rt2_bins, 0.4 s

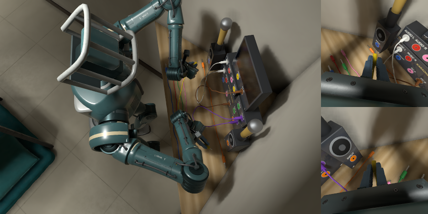R 425 -230 923, 56 -51 -65, -66 -75 2, 10. L 426 176 986, 54 54 -64, 70 -71 -1, 11. Base. Camera 247 -410 1981, -1 35 -94, 99 -10 -5

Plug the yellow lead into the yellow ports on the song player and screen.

0 132 149 153 129 129 186 254 138 70 136 129 129 70 254 128 128 128
